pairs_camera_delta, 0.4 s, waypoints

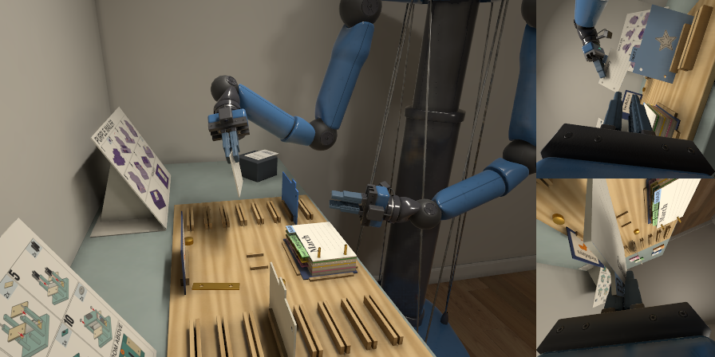R -85 -53 868, 14 83 -54, 98 -18 -2, 6. L 168 54 925, -99 -16 6, -11 89 43, 16. Base. Camera 489, 1 -93 -36

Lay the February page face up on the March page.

R: position x=+20 y=-35 z=-81 rotation rx=-3.2 ry=+8.2 rz=-11.0 grip=-6 | L: position x=+2 y=-42 z=-69 rotation rx=-6.8 ry=-0.5 rz=+13.4 | base forward=+0 left=+0 turn_left=+0.0
